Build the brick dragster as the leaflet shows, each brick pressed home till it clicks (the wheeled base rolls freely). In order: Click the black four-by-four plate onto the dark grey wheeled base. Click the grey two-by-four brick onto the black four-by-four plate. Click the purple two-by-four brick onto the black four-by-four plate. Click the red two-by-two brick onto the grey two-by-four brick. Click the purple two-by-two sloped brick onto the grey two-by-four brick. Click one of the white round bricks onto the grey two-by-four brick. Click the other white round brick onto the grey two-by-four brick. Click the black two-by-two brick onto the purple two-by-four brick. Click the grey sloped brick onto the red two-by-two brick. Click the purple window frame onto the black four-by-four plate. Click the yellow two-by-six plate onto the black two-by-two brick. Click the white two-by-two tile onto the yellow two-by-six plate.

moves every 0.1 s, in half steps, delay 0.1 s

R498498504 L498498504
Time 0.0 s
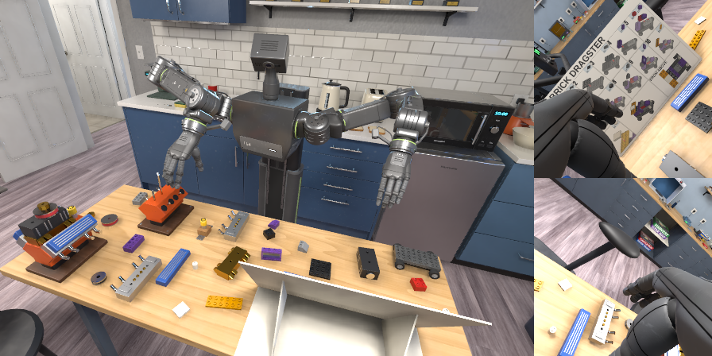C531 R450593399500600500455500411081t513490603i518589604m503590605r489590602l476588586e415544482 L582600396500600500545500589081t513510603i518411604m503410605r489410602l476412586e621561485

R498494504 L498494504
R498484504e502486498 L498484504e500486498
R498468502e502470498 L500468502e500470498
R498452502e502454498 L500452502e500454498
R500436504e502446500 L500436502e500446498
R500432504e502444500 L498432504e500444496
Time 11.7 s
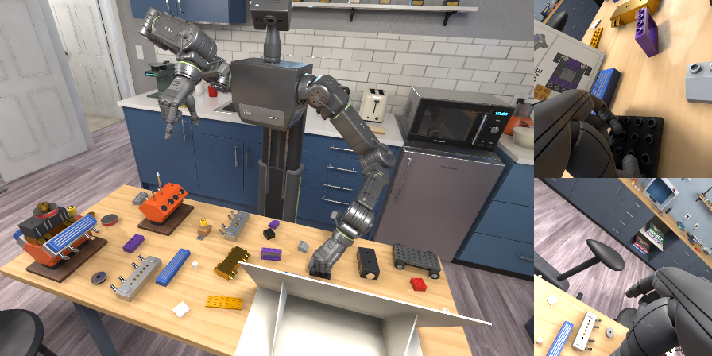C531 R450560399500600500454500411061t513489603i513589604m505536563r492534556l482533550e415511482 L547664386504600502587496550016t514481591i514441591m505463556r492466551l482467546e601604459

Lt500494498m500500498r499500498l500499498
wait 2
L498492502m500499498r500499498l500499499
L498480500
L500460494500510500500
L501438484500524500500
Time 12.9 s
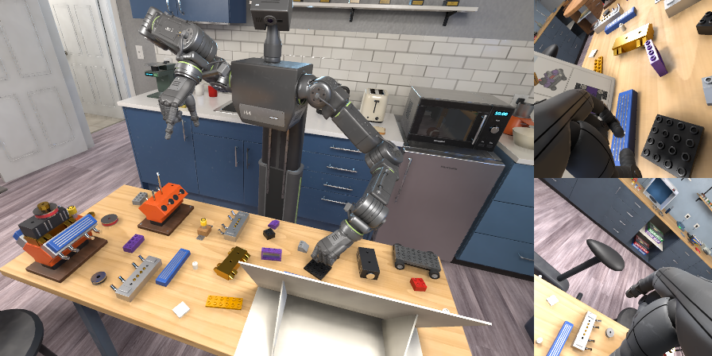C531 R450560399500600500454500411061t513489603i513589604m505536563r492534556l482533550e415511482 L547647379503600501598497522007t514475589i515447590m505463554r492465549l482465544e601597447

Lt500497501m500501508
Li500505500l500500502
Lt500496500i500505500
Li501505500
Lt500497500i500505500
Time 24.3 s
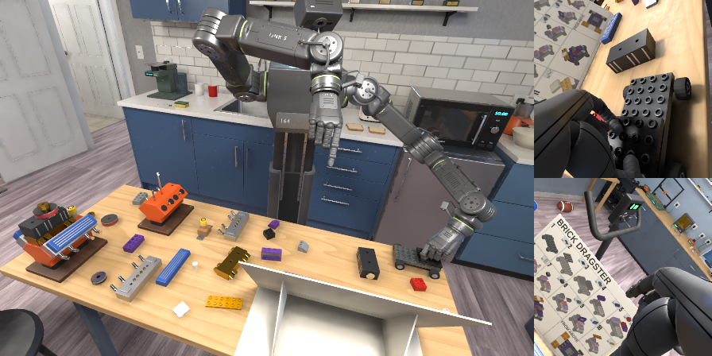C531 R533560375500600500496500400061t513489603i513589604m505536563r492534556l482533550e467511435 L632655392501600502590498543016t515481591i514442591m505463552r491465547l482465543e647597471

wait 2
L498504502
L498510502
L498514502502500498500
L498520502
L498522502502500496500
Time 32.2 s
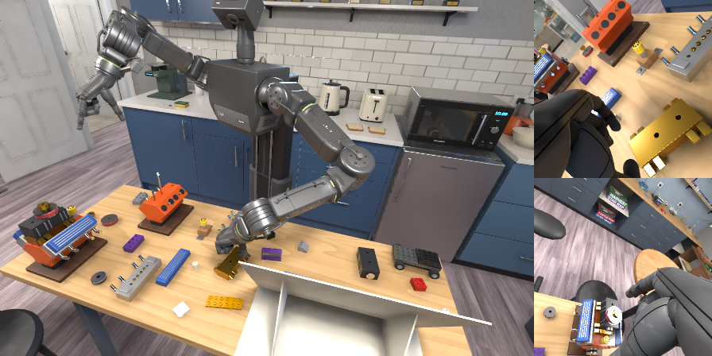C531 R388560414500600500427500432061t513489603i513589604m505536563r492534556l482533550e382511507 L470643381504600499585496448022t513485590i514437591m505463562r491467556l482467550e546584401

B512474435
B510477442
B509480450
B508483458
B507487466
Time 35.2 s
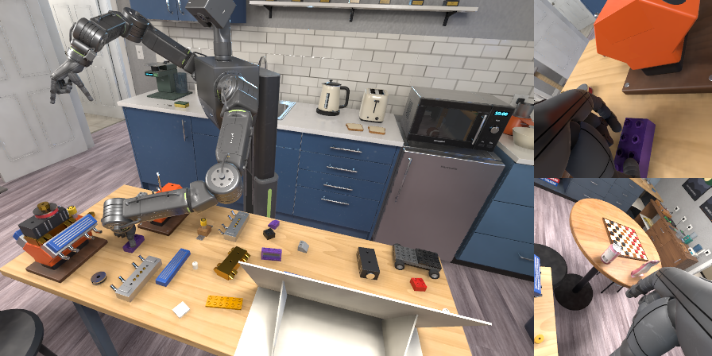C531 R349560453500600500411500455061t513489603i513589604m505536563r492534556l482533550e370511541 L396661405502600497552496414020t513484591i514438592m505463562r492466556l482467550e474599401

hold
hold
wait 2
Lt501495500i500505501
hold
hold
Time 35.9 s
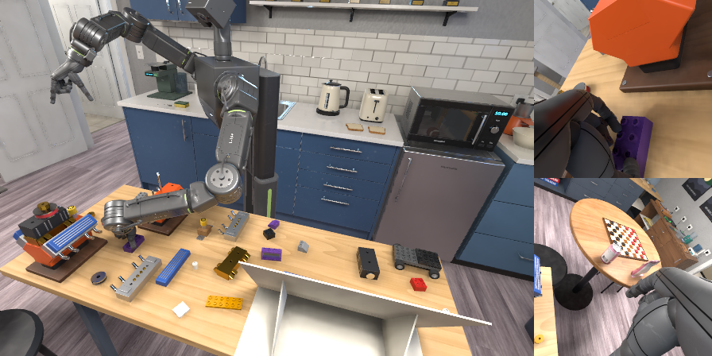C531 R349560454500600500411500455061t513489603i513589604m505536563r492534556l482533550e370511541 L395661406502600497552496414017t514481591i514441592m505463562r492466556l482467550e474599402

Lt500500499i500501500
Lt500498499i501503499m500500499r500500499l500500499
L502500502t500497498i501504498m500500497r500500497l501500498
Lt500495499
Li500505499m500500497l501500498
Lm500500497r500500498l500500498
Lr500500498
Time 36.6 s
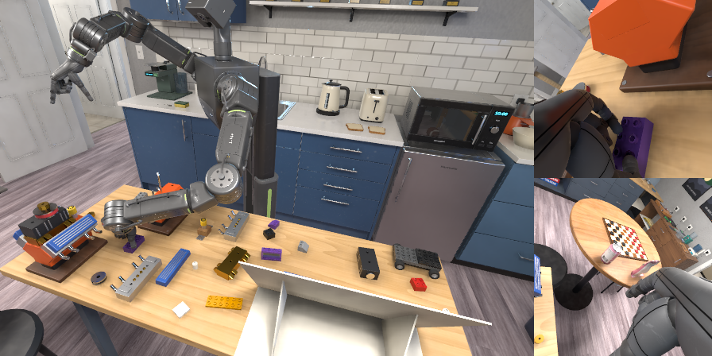C531 R349560453500600500411500455061t513489603i513589604m505536563r492534556l482533550e370511541 L396661405502600497552496414016t514481591i514441591m505463559r492466553l482467548e474599402

L500500502t501495498i501506498m500500497r500500498l500500498
hold
Lm500500498r500500498l501499498
Lm500500498r500500498
hold
Lm500499498r500499498l500500498
hold
R504510506500494500500t500505501i500495501 L500496502t500493498i501507498l500499499
R509528507500484500500t500509500i499490499 L502488502r500499499
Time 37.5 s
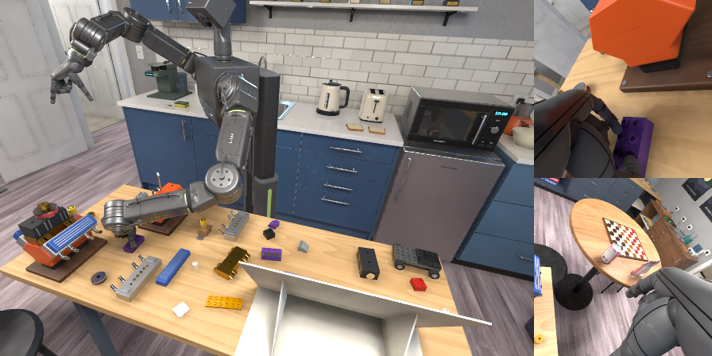C531 R349560454500600500411500455061t513489603i513589604m505536563r492534556l482533550e370511541 L396661405502600497551496414017t514481591i514441591m505462553r492466548l482466543e474599402

R517556513500468500500t500511496i500489496 L502476504500494500500
R525584516500452500500t500513490i500488489 L507460508500486502500l500499499
R532610522500438500500t500512487i500489488e461556541 L511444509500470502500i501507497r499499499
R538628525500428500500t500511490i500490491e457570543 L515428513500454502500
R542640527500422500500t500509495i500494497e459576541 L519418515500440502500
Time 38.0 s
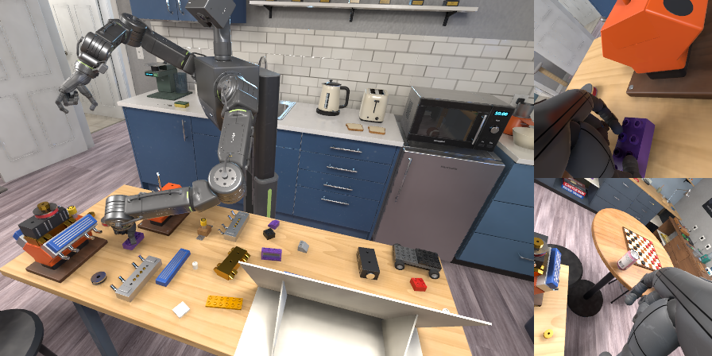C531 R353574456500600501426500433033t513508594i513569594m505536563r492534556l482533550e364519547 L396655406501600497559496419017t514481591i514442592m505462553r492464547l482465543e480596399

R544648529502418500500t500502499i500499499m500500499r500500499l500500499e461584535 L521410518502430504500
R544650529502416500500t500503499i500498499m500500499r500500499e464588531 L524406520502424504500
R544652529502416498500t500501499i500498499r501500500e469590520 L526404522504422504500
R544650529500416498500t500504499i501495499m500500499r500500499e475590512 L528404524504422504500
R544650527500418498500t500506499i501493499m500500497r500500497l501500498e480588502 L528404524504422504500
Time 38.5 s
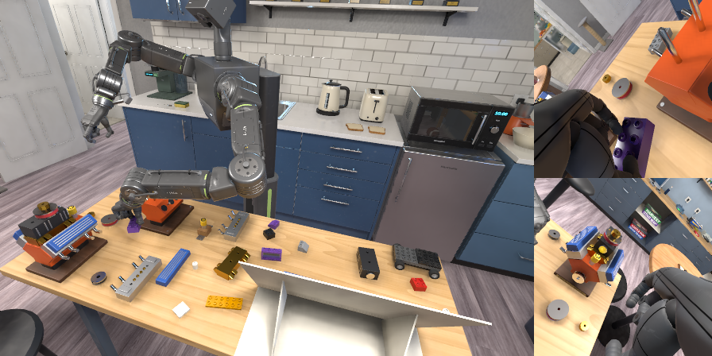C531 R361602460499600502472502404024t513514590i513564591m505537562r492534555l482533550e357535553 L401638409501600497589498455017t514481591i514442592m505462553r491464547l482465543e495585395

R544650527500418500500t500501500i500500501m500500501r500500501l501500501e485588489 L526408524502426504500
R542650527500418500500t500501500i500499500m500500501r500500501l500500501 L524414522504430502500
R542650527500416500500t501499501i500502501m500500502 L519426519502440502500
R540648525502418500500m500500501 L515442515502452502500
R538638523502422500500i500501500 L511458511502466502500
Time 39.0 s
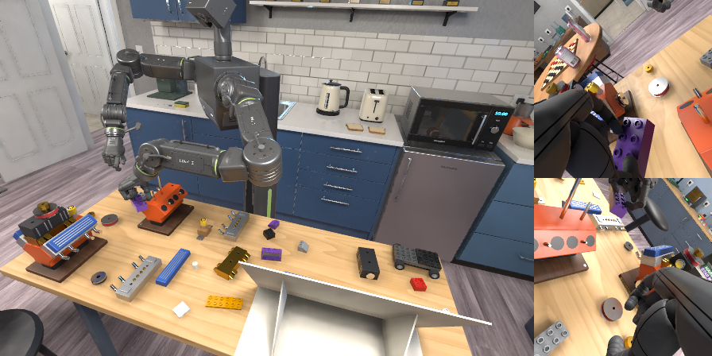C531 R369632465499600503526503403020t514517591i514562591m505536562r492534555l482533550e355555551 L405622413500600499600500500017t514481591i514442592m505462553r491464547l482465543e501576393

R534620522500432500500
R529596518500446498500
R521570514498462500500 L504496504500496500500
R515544509498476500500
hold
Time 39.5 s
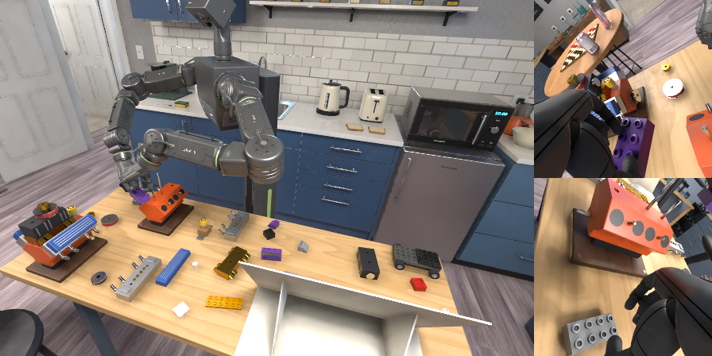C531 R374652468498600503561504421020t514517591i514562591m505536562r492534555l482533550e358573549 L406618413500600500599500512017t514481591i514442592m505462553r491464547l482465543e501575393

R502510504500494500500
hold
hold
hold
hold
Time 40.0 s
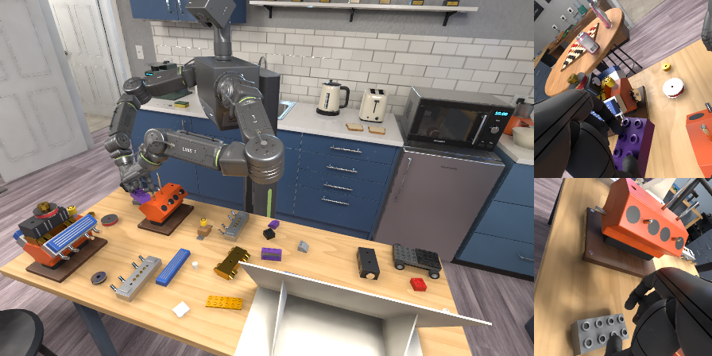C531 R375654468498600503564503423020t514517591i514562591m505536562r492534555l482533550e358575548 L406618413500600500599500512017t514481591i514442592m505462553r491464547l482465543e501575393

hold
hold
R500496504
hold
L502500504
R502498504
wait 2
R500510504e502502494
R498522504
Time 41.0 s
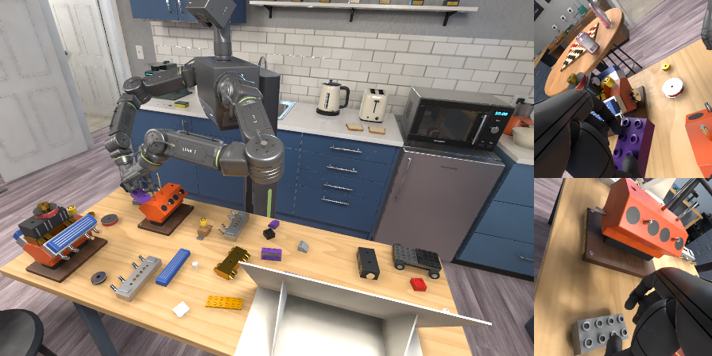C531 R375654469498600503564503423020t514517591i514562591m505536562r492534555l482533550e358574549 L406618414500600500599500512017t514481591i514442592m505462553r491464547l482465543e501575393

R498534502
R498538502
R500532502
R502522502
R500512502
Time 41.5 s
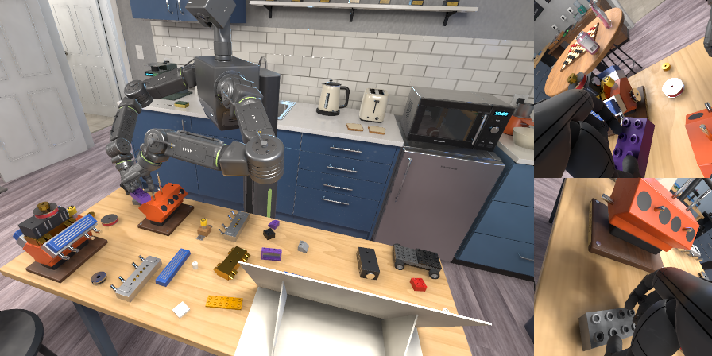C531 R374661469498600503564503423020t514517591i514562591m505536562r492534555l482533550e360578547 L406618414500600500599500512017t514481591i514442592m505462553r491464547l482465543e501575393

hold
hold
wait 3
R502500502
hold
R502502504
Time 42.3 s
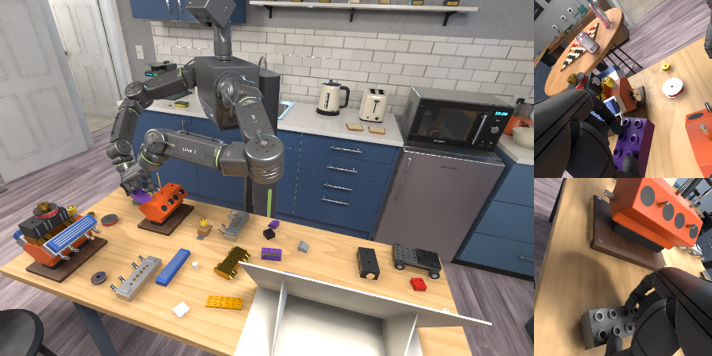C531 R374662468498600503564503423020t514517591i514562591m505536562r492534555l482533550e360579547 L406618414500600500599500512017t514481591i514442592m505462553r491464547l482465543e501575393

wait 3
Ri500500501
R500500502
hold
hold
Rt500505500i500496501
hold
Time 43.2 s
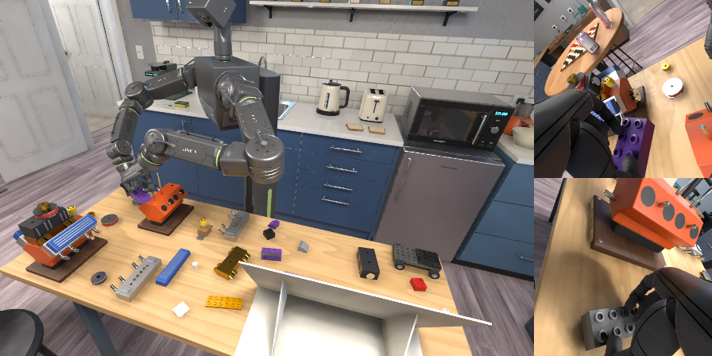C531 R375662468498600503564503423019t514517591i514562591m505536562r492534555l482533550e360579547 L406618414500600500599500512017t514481591i514442592m505462553r491464547l482465543e501575393

Ri500495500
Rt500499499i500499500
Rt500502498i501497499m500500499r500500499l501500499
Rt500503498m500500497r500500498l501500498
Rt500504499i500496499
Rt500504499i500496499m500500497r500500497l500500498
Rm500500497l500500498
Rr500500498
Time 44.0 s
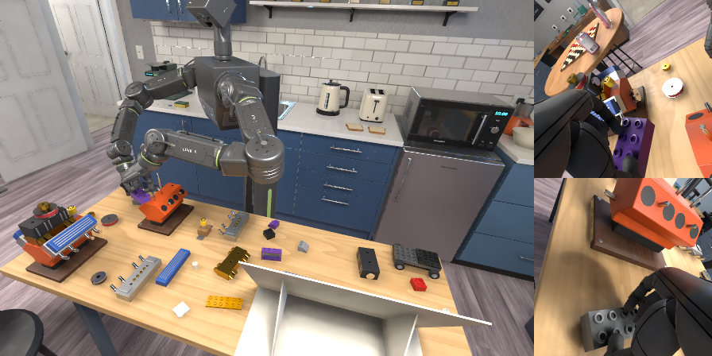C531 R374662469498600503564503423016t514519590i514559591m505537558r492534552l482533547e360579547 L406618414500600500599500512017t514481591i514442592m505462553r491464547l482465543e501575393

Rm500500497r500500498l500500498
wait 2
R500492502
R500482502m500501499r500501499l500501499
R502462500500504502500
R502440496500506502500t501505499i501495499
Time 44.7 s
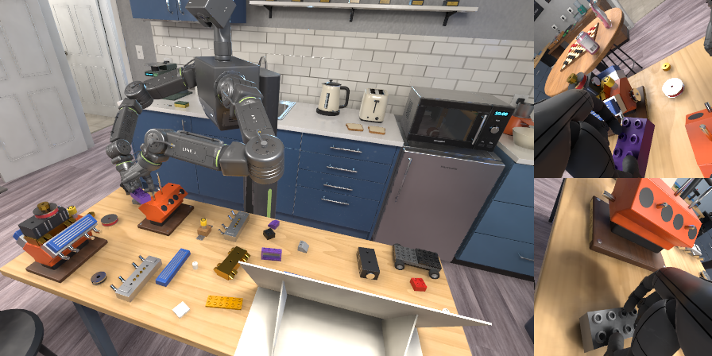C531 R374660468498600503564504423016t514520590i514559591m505537555r492534549l482534545e359578547 L406618414500600500599500512017t514481591i514442592m505462553r491464547l482465543e501575393

R501414490498510500500m500500499r499501499l500501499
R501390486498514500500e481424509 Lt502493497
R501374482500516500500e482412505
R500362480500518500500i500494498m500500498r500501498l500501499e486406501
R502358478500520500500e490402503
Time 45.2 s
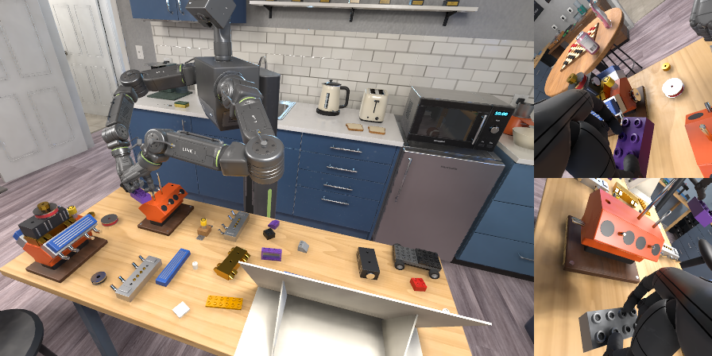C531 R374640465497600503556504418016t514519591i514559592m505537554r491535548l482535544e356563549 L406618414500600500599500512017t515481591i514442592m505462553r491464547l482465543e501575393

R502358476500520500500e496406500
R502366478500520500500e500414498
R502376480500518498500e502428502
R501396484500514498500e504442500
R501420490500510500500e504456500 Lt499493498
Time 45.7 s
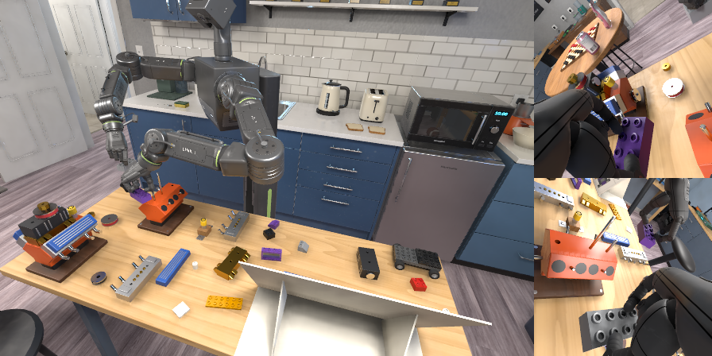C531 R374614461498600503545504411016t515519591i514559592m505537552r491536547l481535543e356547549 L406618413500600500599500512017t516481591i514441592m505462553r491464547l482465543e501575393

R502448494e504472498
Re502486498
hold
hold
hold
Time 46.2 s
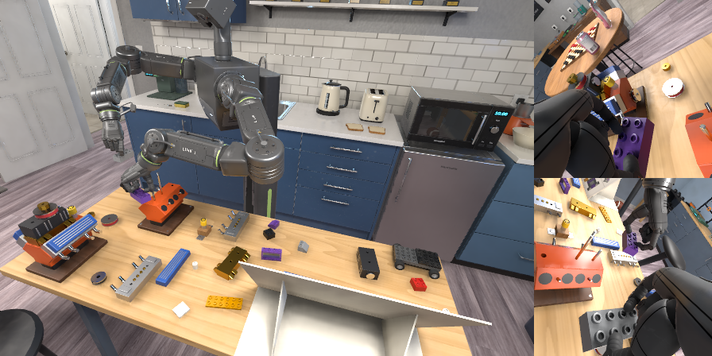C531 R374608459498600503543504410016t515519591i514559592m505537552r491536547l481535543e356543549 L406618414500600500599500512017t514481591i514441592m505462553r491464547l482465543e501575393

hold
B500501502
B500503506
B500505513
B500508520
B499511527
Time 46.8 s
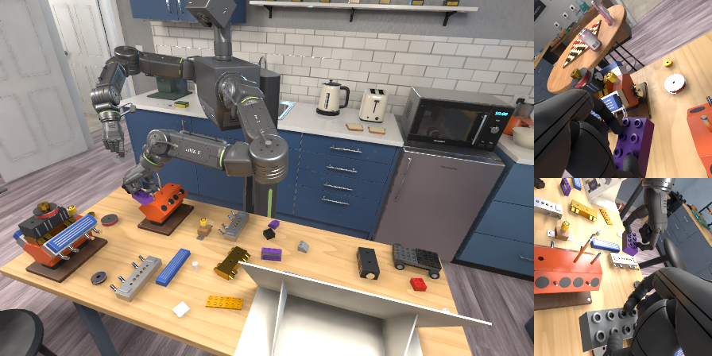C531 R377608455498600503546504412016t515519591i514559592m505537552r491536547l481535543e356543543 L411618410500600500599500515017t514481591i514442592m505462553r491464547l482465543e506575392

B499515533
B499517540
B499520546
B499522552
B499525558
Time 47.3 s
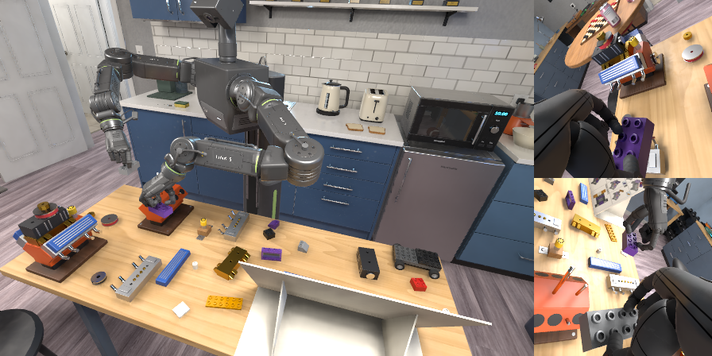C531 R393608433497600503559504420016t515519591i514559592m505537552r491536547l481535543e359543518 L433618394500600500595500530017t514481591i514442592m505462553r491464547l482465543e530575391

B498527563
L502498502 B497529567
B497530571
B497531576
B497533579
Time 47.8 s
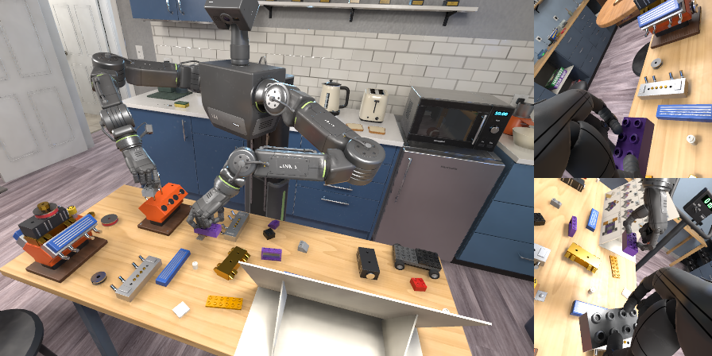C531 R426608403497600502578504437016t515519591i514559592m505537552r491536547l481535543e371543477 L474618376500600500585500553017t514481591i514442592m505462553r491464547l482465543e569575397

B497535581
B497536583
B497536586
B497536587
B497537587
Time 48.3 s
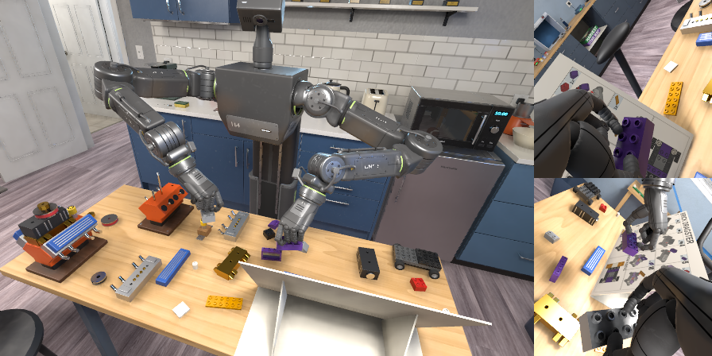C531 R475608380496600501593504464016t515519591i514559592m505537552r491536547l481535543e400543433 L529618368500600500565500576017t514481591i514442592m505462553r491464547l482465543e613575418

B496537587
B496537586
B496536585
B497535583
B497534581
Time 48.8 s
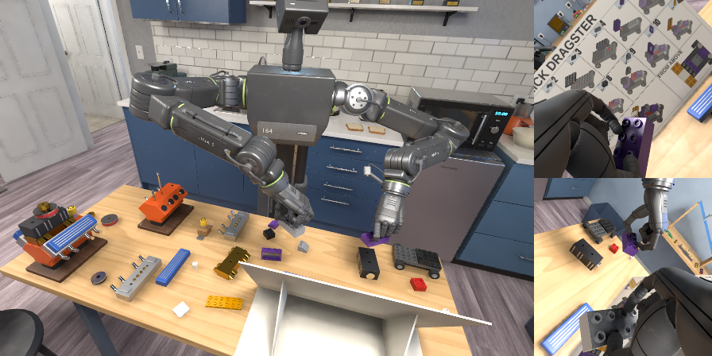C531 R529608372496600500600504495016t515519591i514559592m505537552r491536547l481535543e442543400 L585618378500600500538500593017t514481591i514442592m505462553r491464547l482465543e649575452

R496498502 B497533579
B497532575
B498530571
B498528567
B498526562
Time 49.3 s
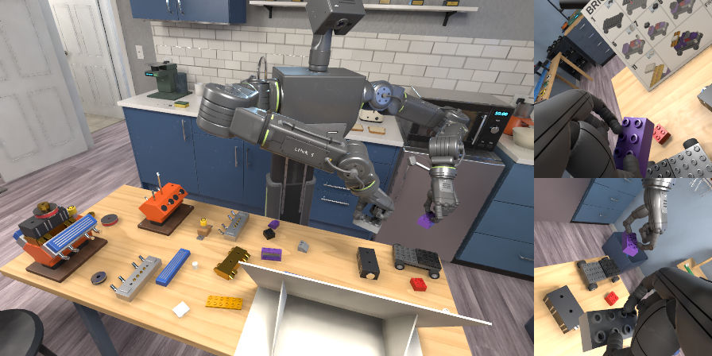C531 R576608380496600499598504522016t515519591i514559592m505537552r491536547l481535543e484543383 L628618400500600500511500599017t514481591i514442592m505462553r491464547l482465543e670575488

B498524557
B499522551
B499520546
B499517539
Rt499505499i501494497 B499514533
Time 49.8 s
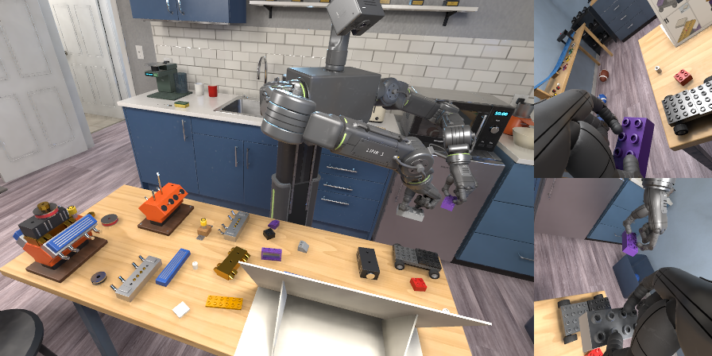C531 R606608392496600498592504539016t515519591i514559592m505537552r491536547l481535543e515543378 L653618422500600500493500600017t514481591i514442592m505462553r491464547l482465543e678575515

B500511526
B500508519
B500505512
hold
hold
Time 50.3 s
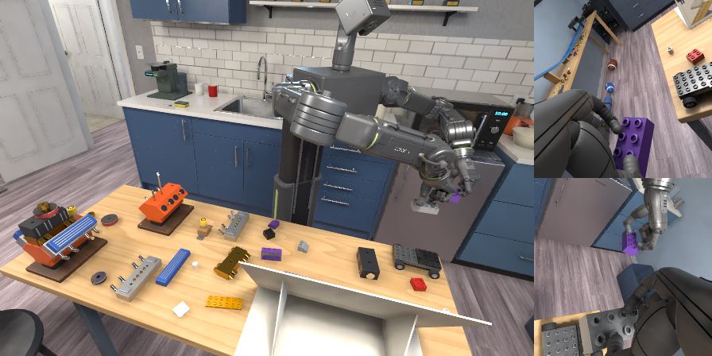C531 R615608397497600498589504545016t513519592i514558591m505537552r491536547l481535543e526543378 L661618430500600500487500599017t514481591i514442592m505462553r491464547l482465543e680575525

Lt499493497
hold
hold
hold
R498516502t501506498
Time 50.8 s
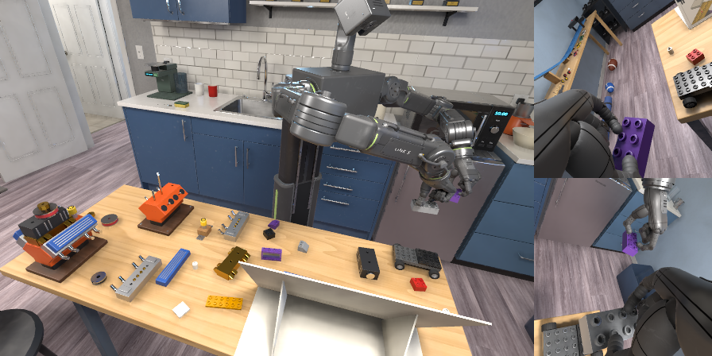C531 R615608397497600498589504545016t513519592i514558591m505537552r491536547l481535543e526543378 L660618430500600500487500599016t513481591i514441592m505462553r491464547l482465543e680575525

R496536500
R496564500
R496586500
R496608502e518558499
R498620502500502500500e524564502
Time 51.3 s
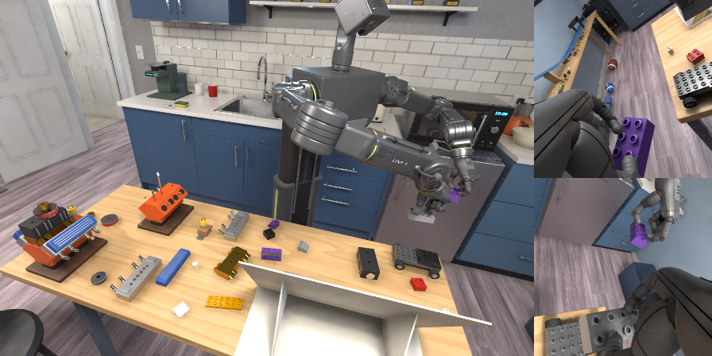C531 R615620397497600498589504545016t514519592i514558591m505537552r491536547l481535543e527550377 L660618430500600500487500599016t513481591i514441592m505462553r491464547l482465543e680575525

R498628502e522568504
R498626502e527576508
R496614502e519570509
R496596502500500498500e517564511
R496572502
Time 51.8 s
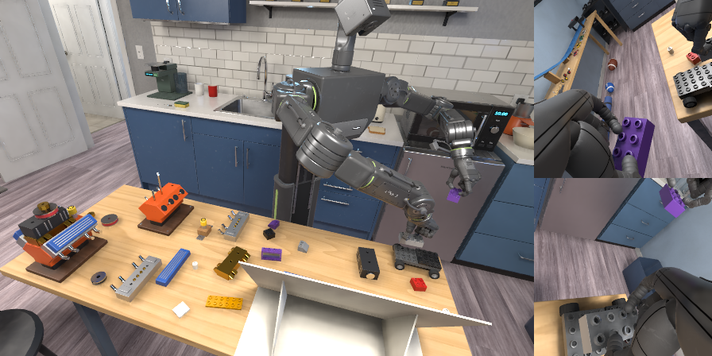C531 R615643397496600498590504544016t514519592i514558591m505537552r491536547l481535543e532563378 L660618430500600500487500599016t513481591i514441592m505462553r491464547l482465543e680575525

R496550502
hold
R496514502i500495499
R498504500
hold
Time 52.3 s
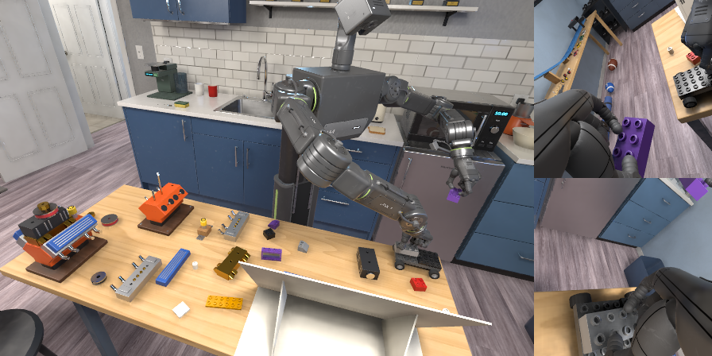C531 R615650397497600498590503544016t514519591i514558591m505537552r491536547l481535543e533568379 L660618430500600500487500599016t513481591i514441592m505462553r491464547l482465543e680575525

hold
hold
R502504504502502502500
R506510506506502502500
R508512503
R508510501
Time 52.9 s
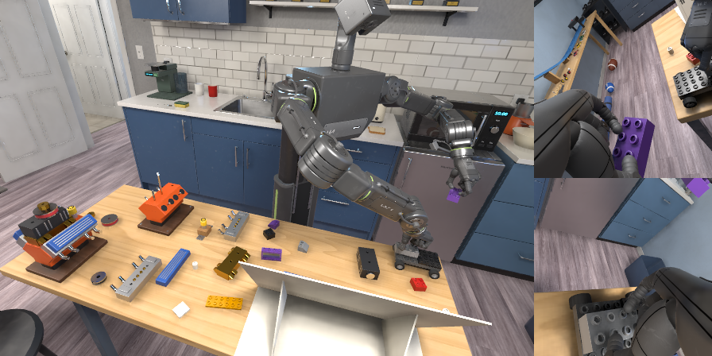C531 R616651398496600500590503543016t514519591i514558592m505537552r491536547l481535543e534570380 L660618430500600500487500599016t513481591i514441592m505462553r491464547l482465543e680575525

R504506500
hold
R498502502
R498502502
hold
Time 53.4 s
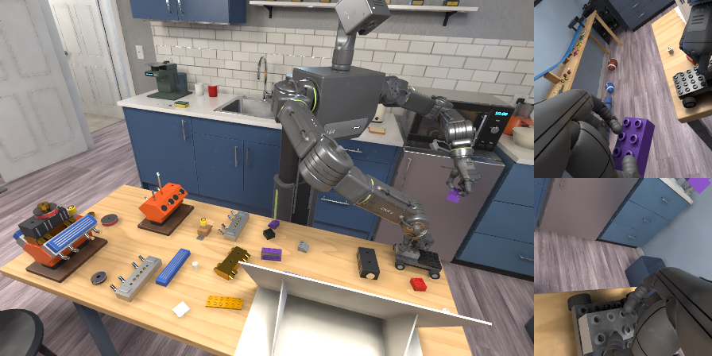C531 R617652398496600501590503543016t514519591i514558592m505537552r491536547l481535543e534571380 L660618430500600500487500599016t513481591i514441592m505462553r491464547l482465543e680575525

R498502504
Lt501494498
hold
hold
R498506504
